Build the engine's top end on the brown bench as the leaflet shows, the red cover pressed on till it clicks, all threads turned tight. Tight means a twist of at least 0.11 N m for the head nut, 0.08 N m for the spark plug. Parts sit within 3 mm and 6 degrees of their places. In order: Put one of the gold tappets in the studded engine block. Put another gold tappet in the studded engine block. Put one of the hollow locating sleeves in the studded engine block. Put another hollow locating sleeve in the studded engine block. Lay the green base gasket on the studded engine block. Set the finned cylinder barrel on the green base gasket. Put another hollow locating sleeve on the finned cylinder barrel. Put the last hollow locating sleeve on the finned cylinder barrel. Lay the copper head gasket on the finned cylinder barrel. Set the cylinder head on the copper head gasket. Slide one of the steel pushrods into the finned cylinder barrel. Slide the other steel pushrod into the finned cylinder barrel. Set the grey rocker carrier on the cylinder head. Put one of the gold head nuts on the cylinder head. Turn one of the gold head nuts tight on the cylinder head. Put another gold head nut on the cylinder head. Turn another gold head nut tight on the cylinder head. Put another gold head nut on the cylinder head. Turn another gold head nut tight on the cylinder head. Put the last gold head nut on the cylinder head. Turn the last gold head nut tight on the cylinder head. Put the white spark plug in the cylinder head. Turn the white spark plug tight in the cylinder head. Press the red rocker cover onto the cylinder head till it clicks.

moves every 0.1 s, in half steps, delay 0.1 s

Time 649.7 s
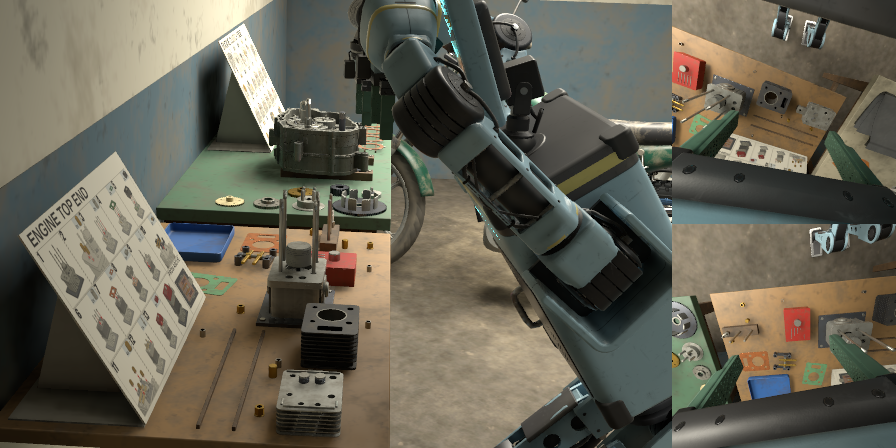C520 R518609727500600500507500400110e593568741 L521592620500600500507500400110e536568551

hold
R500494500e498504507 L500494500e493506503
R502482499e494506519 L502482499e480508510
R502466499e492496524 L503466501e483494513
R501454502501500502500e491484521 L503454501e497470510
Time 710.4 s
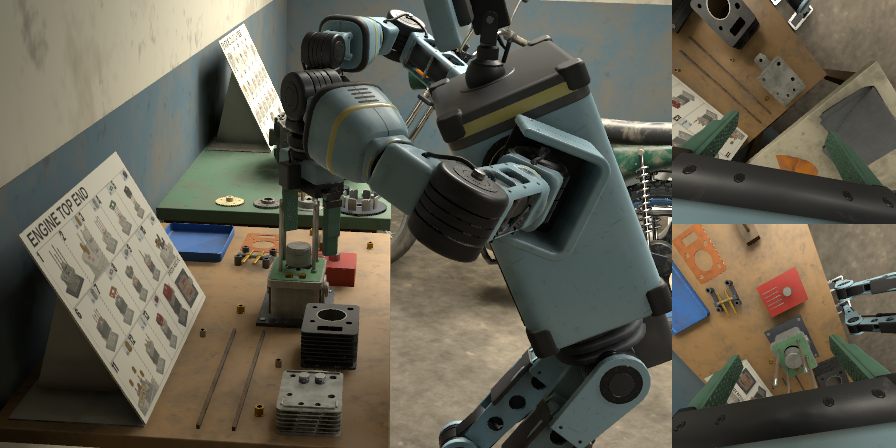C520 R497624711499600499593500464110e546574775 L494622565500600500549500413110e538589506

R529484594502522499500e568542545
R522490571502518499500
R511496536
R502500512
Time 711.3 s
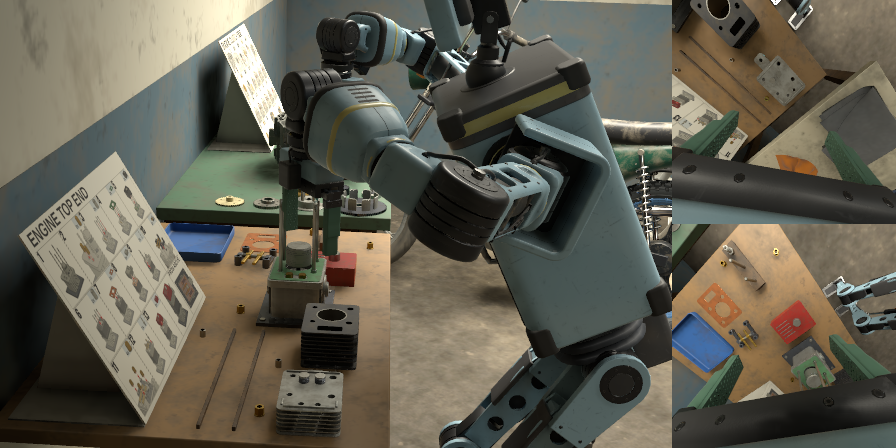C520 R503621729500600500587501450110e558581782 L494622565500600500549500413110e538589506

R500502500
hold
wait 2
B499498500
B497493500
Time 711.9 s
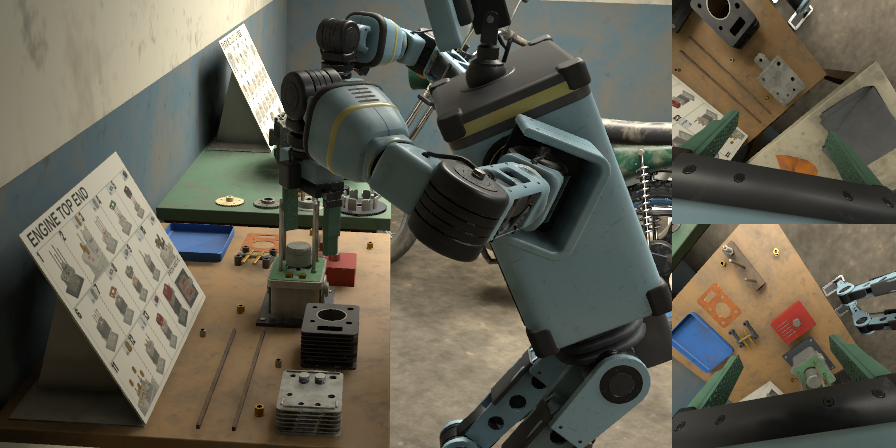C520 R503621730500600500587501450110e558581782 L494622565500600500549500413110e539589506

B494485500
B492478500
B490472500
B489469500
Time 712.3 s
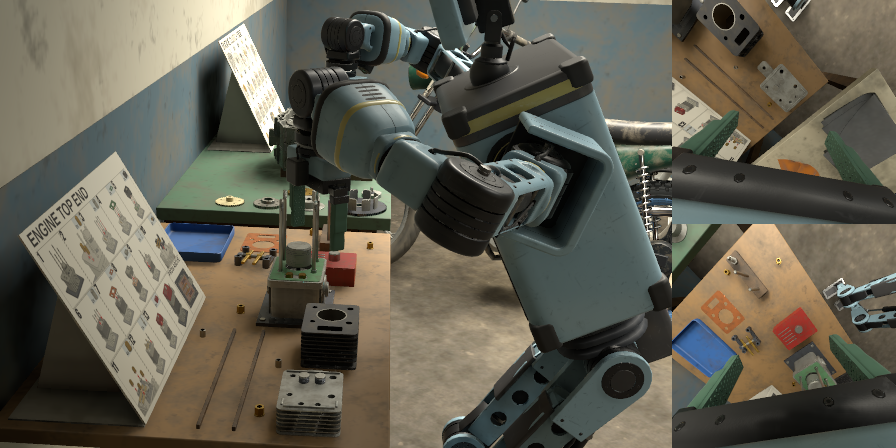C520 R507621738500600500587501450110e562581791 L498622574500600500549500413110e542589515

B488469500
B489471500
B491475500
B493481500
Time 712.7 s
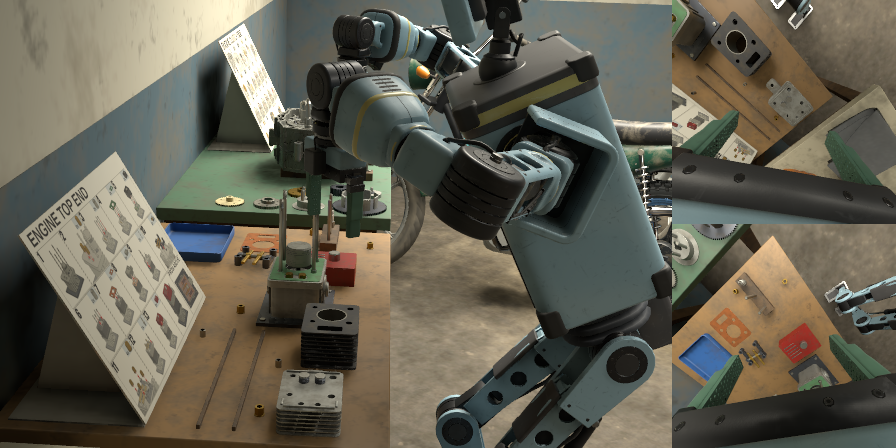C520 R513621751499600500587501450110e568581804 L504622587500600500549500413110e548589528

B495488500
B498495500
hold
hold
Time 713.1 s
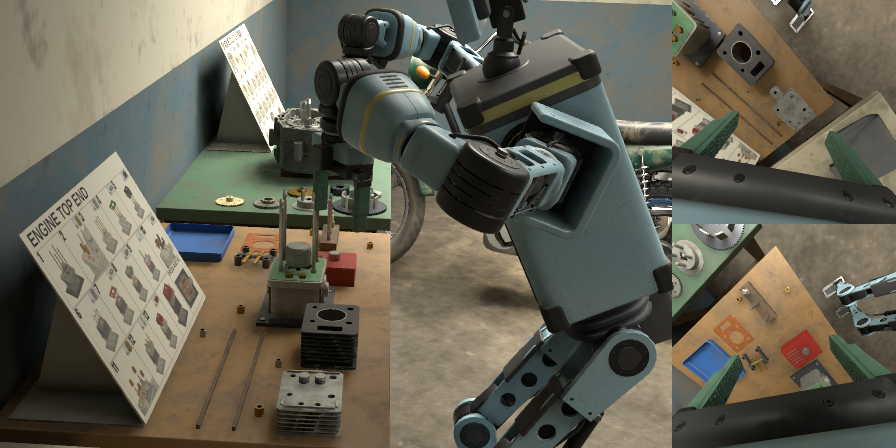C520 R514621754499600500587501450110e569581807 L505622590500600500549500413110e549589531

hold
hold
hold
hold
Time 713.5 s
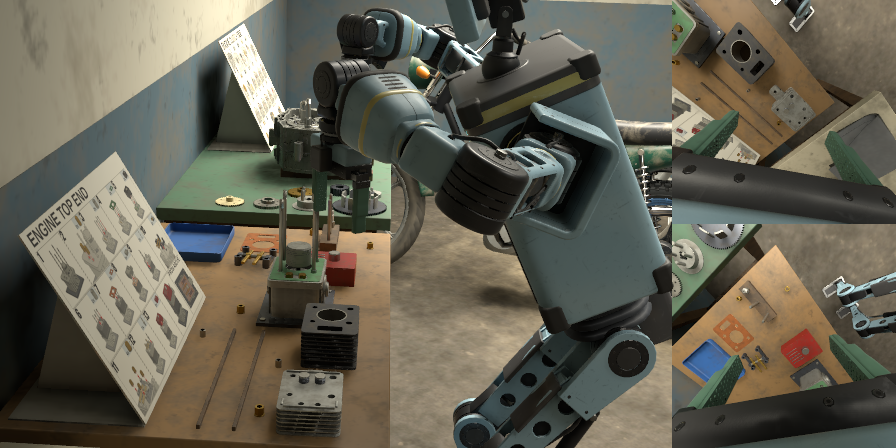C520 R514621754500600500587501450110e569581807 L505622590500600500549500413110e549589531

hold
L499528520500508500495
L499556543500518500500
L499574556500524500500
L498584563500528500500
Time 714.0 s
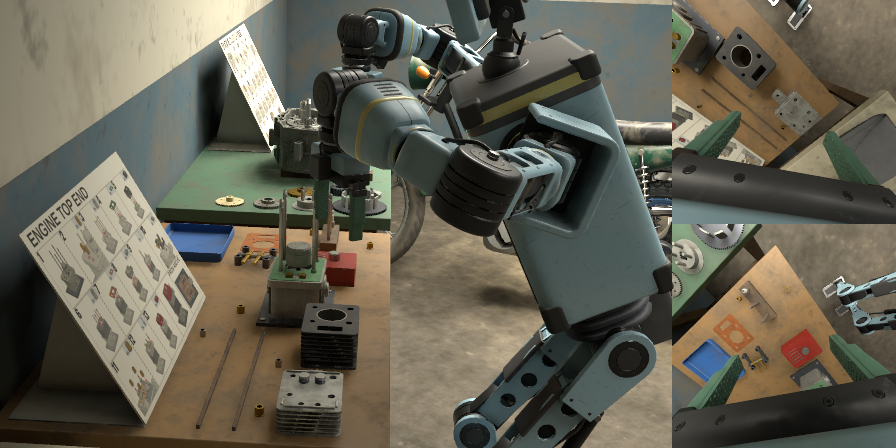C520 R514621754500600500587501450110e569581807 L505630596500600500541500409105e545591533

L499590565498530501500e453518528
L499590566499528503500e451520533
L499588566501528502500e450524538
L499588566500530500500
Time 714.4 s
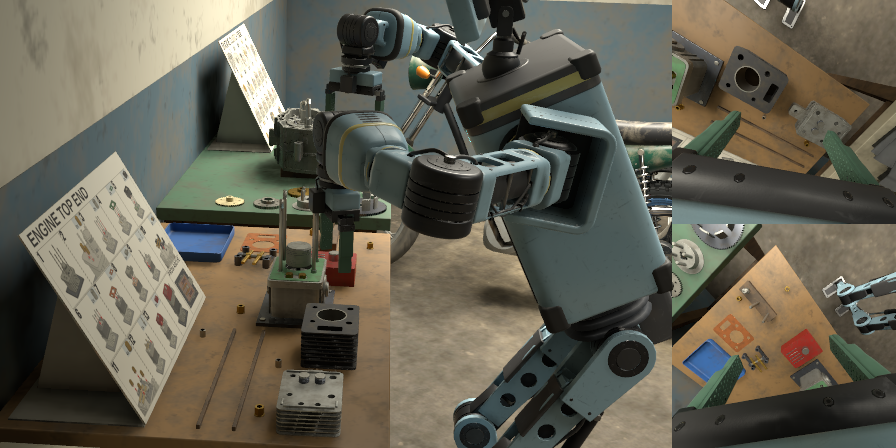C520 R514621754500600500587501450110e569580807 L505650610500600500520500402105e533596541

L497588565500528500500
L498586563500528500500
L499570554501524502500
L498552539501516502500
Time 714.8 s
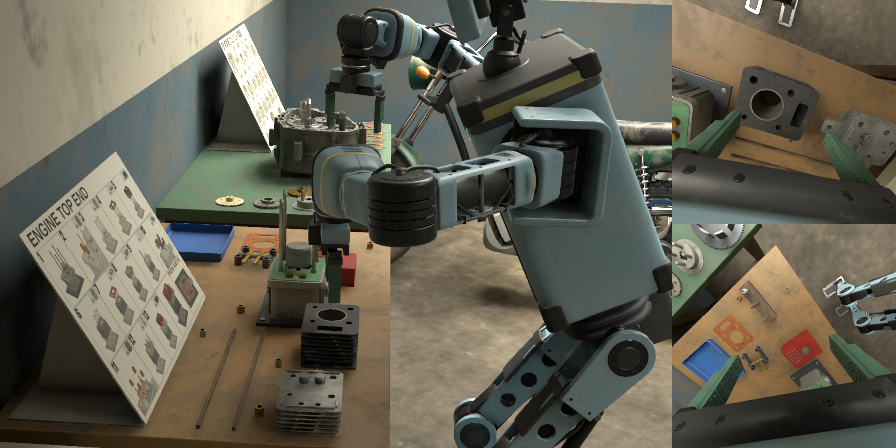C520 R514621754500600500587501450110e569580807 L505669624500600499498499400105e522605552

L501528519500508500500
L500508506
hold
L500500500
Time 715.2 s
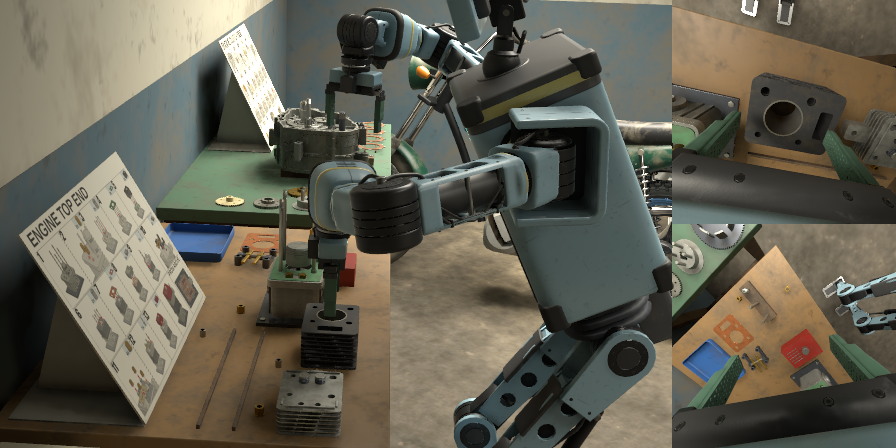C520 R514621754500600500587501450110e569580807 L504674628500600499493500400105e521607554

L500504500
L500526500503500501500
L501548502
L503554501e498522505
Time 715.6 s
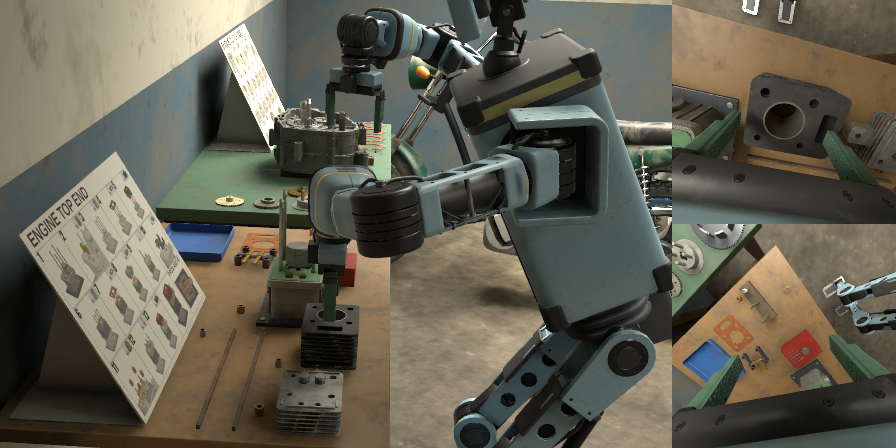C520 R514621754500600500587501450110e569580807 L505679629500600501493501400105e521610554

L502548499e496518508
L500528500
hold
hold
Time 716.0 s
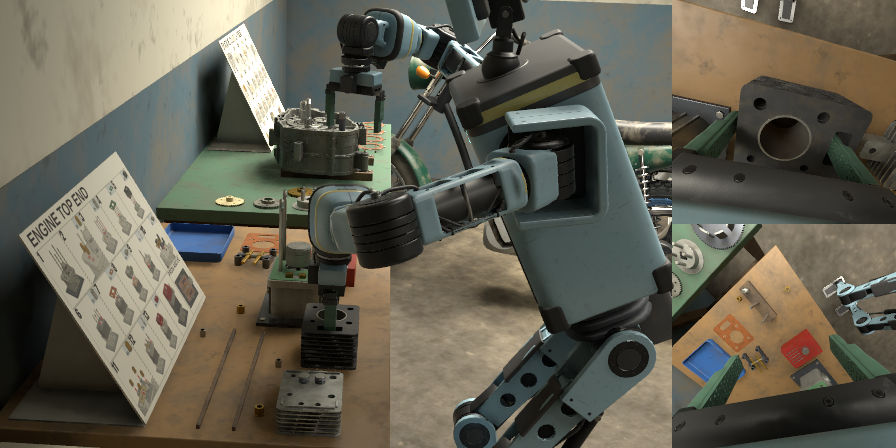C520 R514621754499600500587501450110e569581807 L505686629500600501493501400105e521612555

L500500500500500500474
hold
hold
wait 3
L500466500
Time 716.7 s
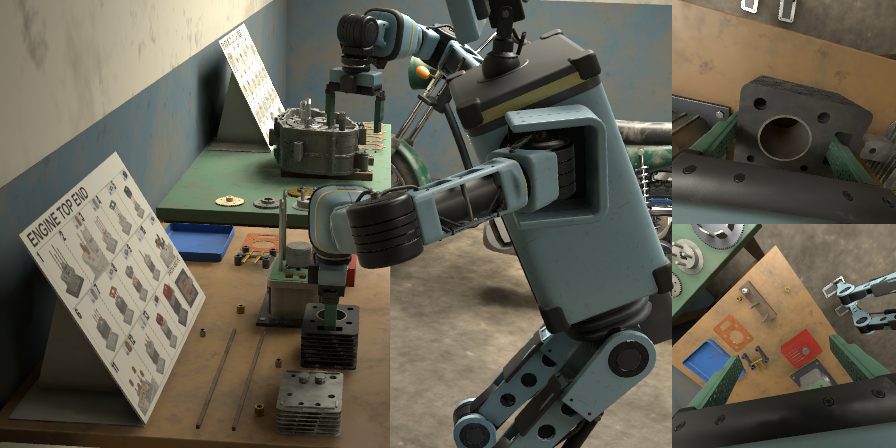C520 R514621754500600500587501450110e569581807 L505686629500600501493501400099e521612555

L500430500
L494398502
L498374505
L496376512e493444505
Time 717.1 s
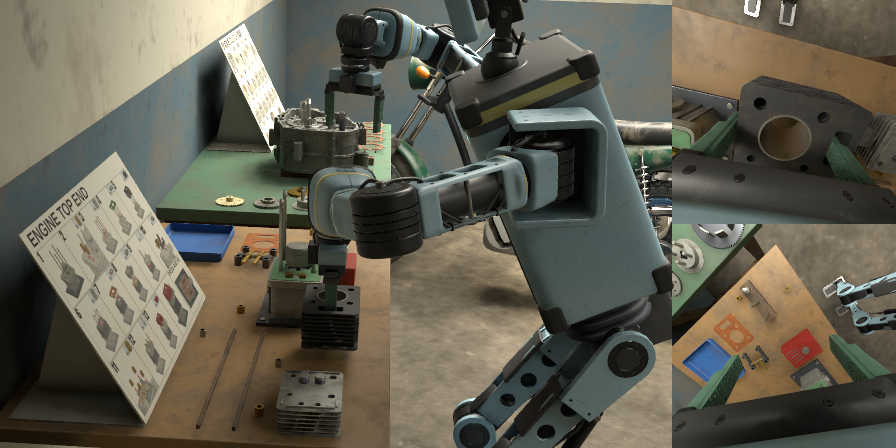C520 R514621754500600500587501450110e569581807 L505670628501600501493501400099e521605553

L492388520e489446515
L490398529e483448528
L485398535e480450533
L486402542e479450540
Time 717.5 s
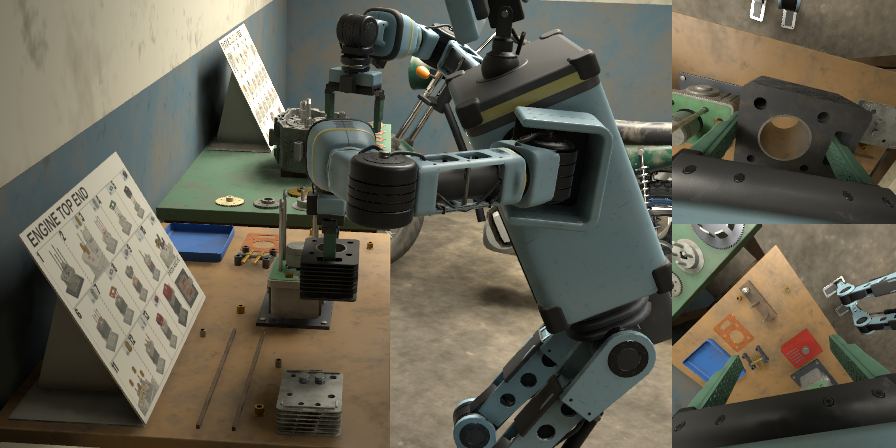C520 R514621754500600500587501450110e569581807 L502650634500600501493501400099e518595558

L487406545e479446546
L486406548e480446550
L484408549e483446551
L483414551e484456555
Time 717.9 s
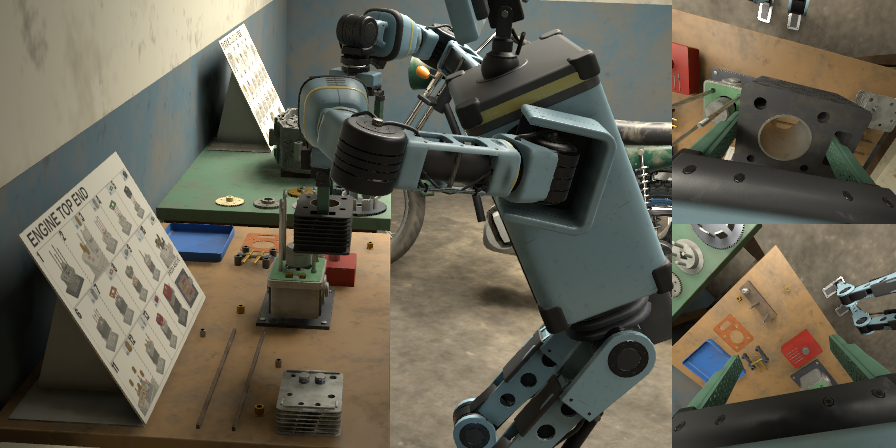C520 R514621754500600500587501450110e569581807 L499633644500600501493501400099e513585568

L481422558e483460564
L478436568e483462575
L476448577e484468583
L475474582e486482582
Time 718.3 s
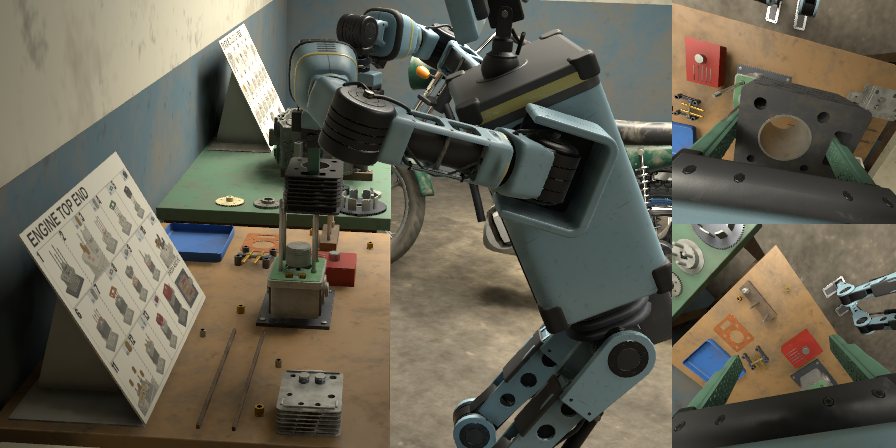C520 R514621754500600500587501450110e569580807 L493621659500600501493501400098e509579584

L474498580e487494584
L476506573e490502576
L480504561e496498563
L490500531e499500537
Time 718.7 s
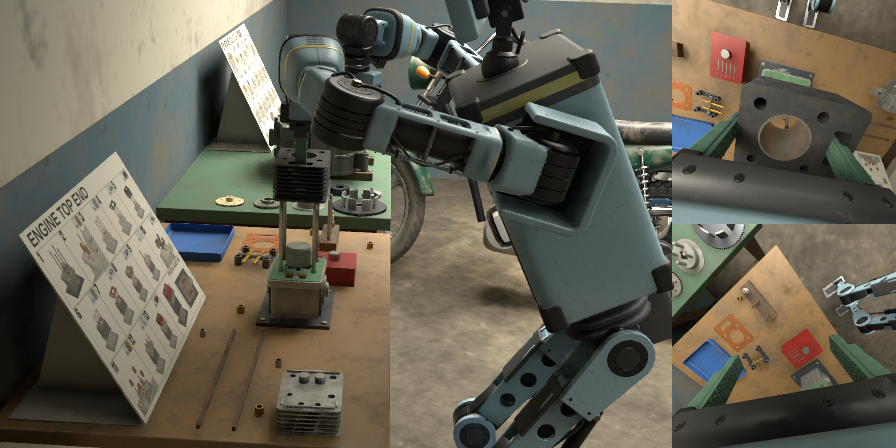C520 R514621754500600500587500450110e569580807 L488624675500600501493501400098e507580600

L498488507e500498513
Le503492501
hold
hold
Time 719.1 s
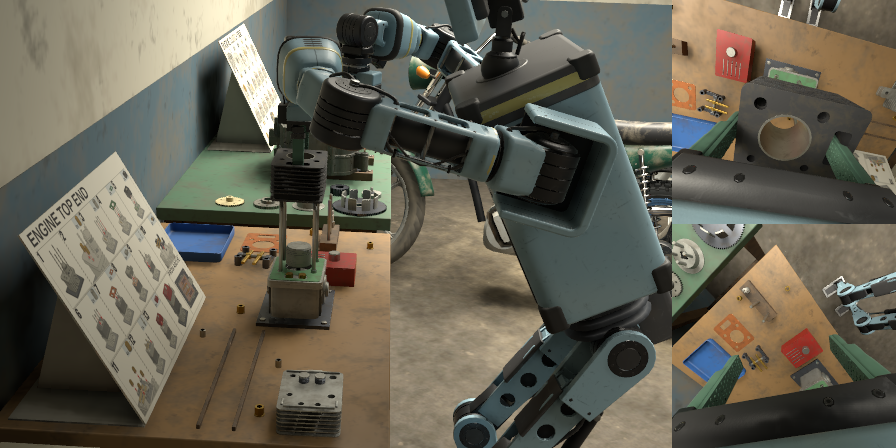C520 R514621754500600500587501450110e569581807 L487624676500600501493501400098e506580601

L503490501496500500500
L502492499495502498500
L502496499
L501496497496500501500
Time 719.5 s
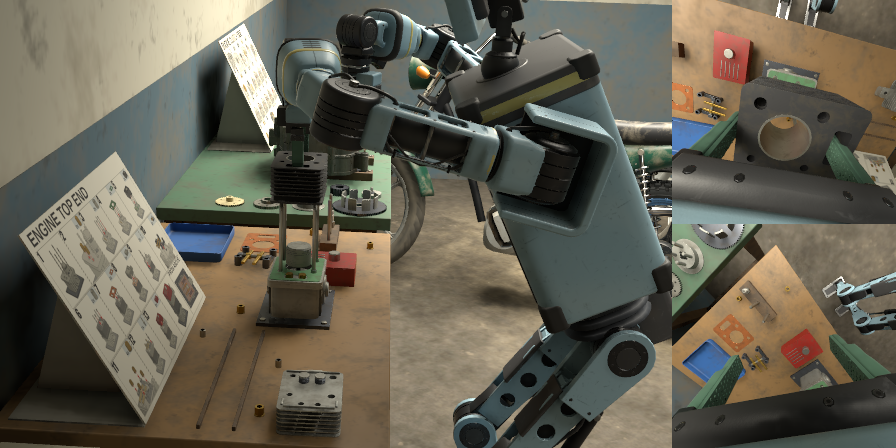C520 R514621754500600500587500450110e569581807 L487626676501600500492500400098e506581602

L504496499
L504494499
Le502496499
Le502492499
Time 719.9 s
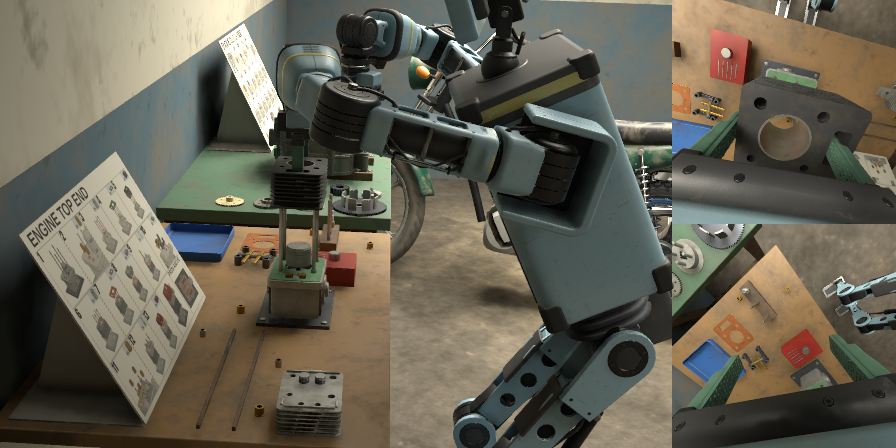C520 R514621754500600500587500450110e569581807 L487628676500600500492500400098e506582602

Le503492501
Le503492501
Le503492501
Le503492501
Le503492501
L504482499e504490499
Le502490499
L504484499e503494501
Le503492501
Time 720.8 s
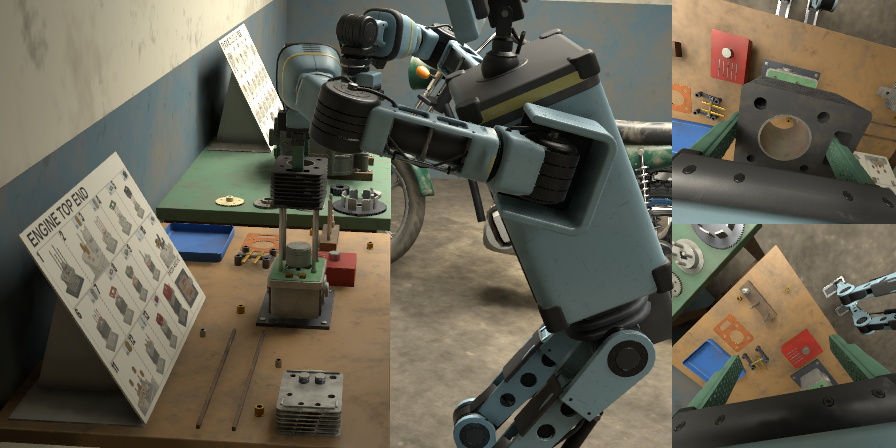C520 R514621754500600500587500450110e569581807 L487628676500600500492500400098e506582602

Le503490501
Le503488501
Le503488501
L504498499e502496499
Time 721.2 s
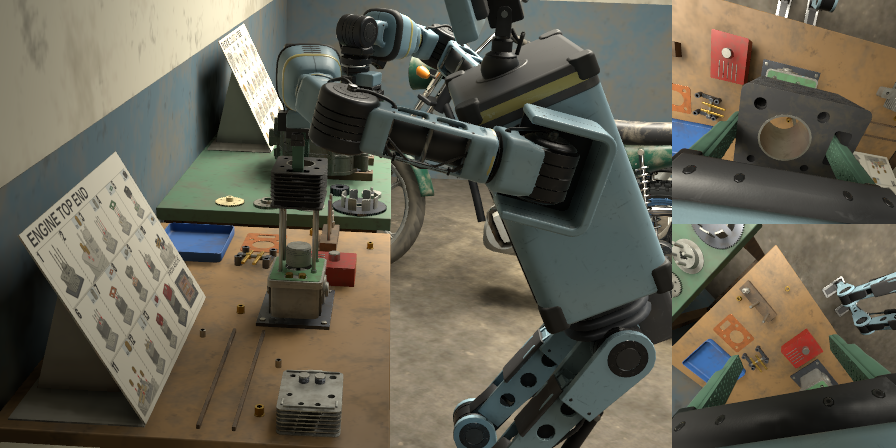C520 R514621754500600500587500450110e569581807 L487628676500600500492500400098e506582602

L502522499e499510498
L501542497e497520497
L501548497e496522501
L503544497496500500500e497520499
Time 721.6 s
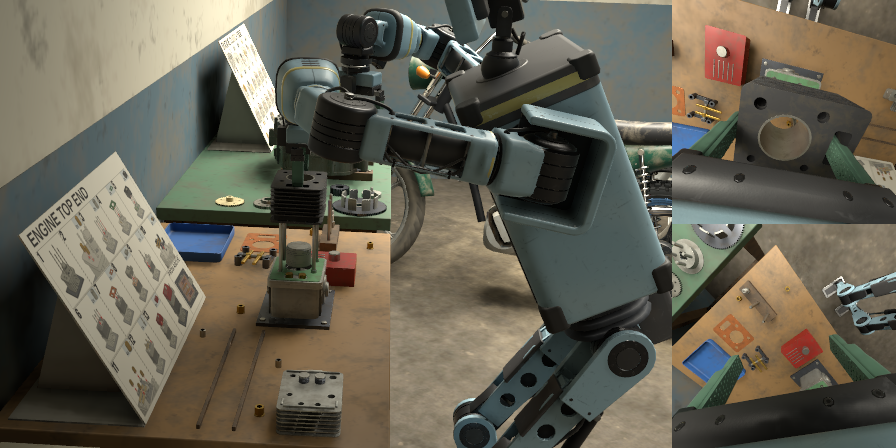C520 R514621754500600500587500450110e569581807 L487638676500600500492500400098e505587601

L503546497e497522499
L501546497e497522503
L503546497e498522501
L503544497e499522503
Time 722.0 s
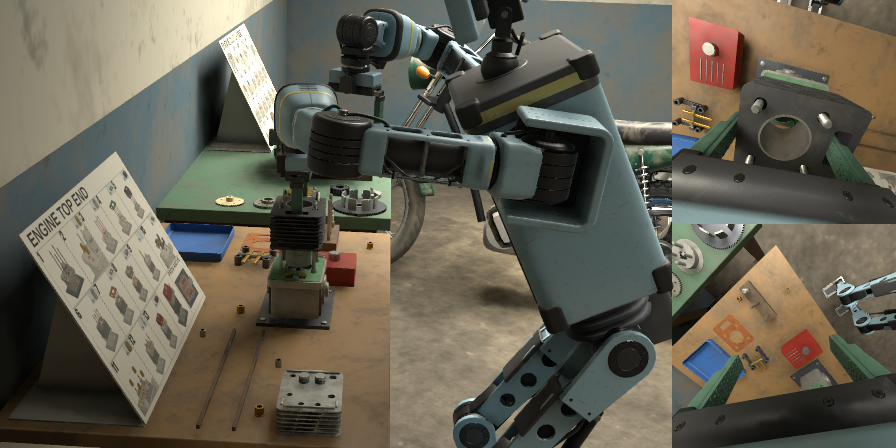C520 R514621754500600500587500450110e569581807 L488652676501600500492500400098e504594601

L503544497e499522503
L501538497e500518500
L503524497e500510504
L503506497e500500506
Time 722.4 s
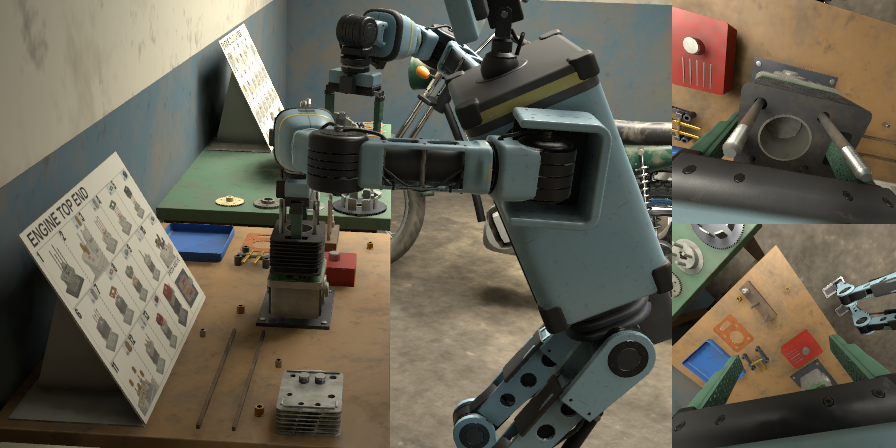C520 R514621754500600500587500450110e569581807 L488662676501600500492500400099e504600601

L503496497e501496502
Le501496502
Le501496502
Le501496502
Le500496504
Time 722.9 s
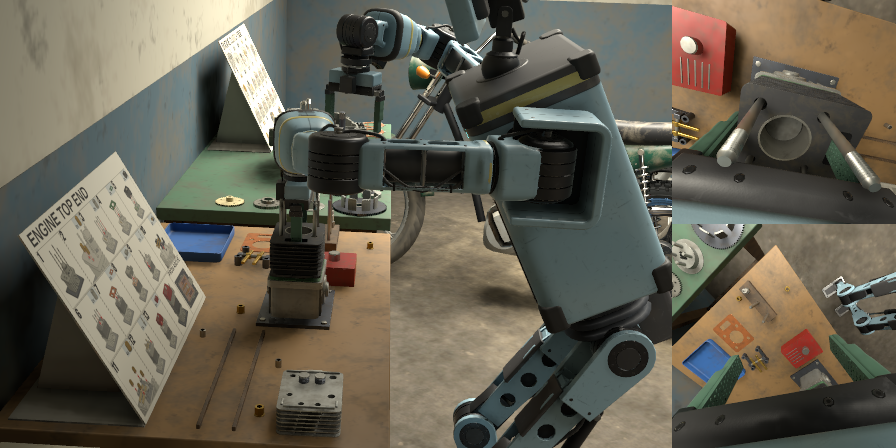C520 R514621754500600500587500450110e569580807 L488662676501600500492500400098e504600601

Le500494504
Le501494502
L503494497e501494502
L503490497e501492502
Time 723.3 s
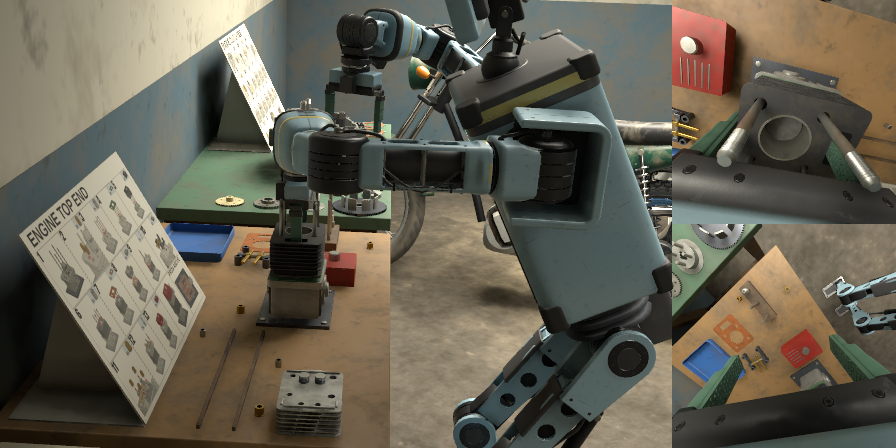C520 R514621754500600500587501450110e569581807 L488662676501600500492500400098e504600601

L504488499e501492502
L503488501e500492506
Le500490506
L503488501e500490506
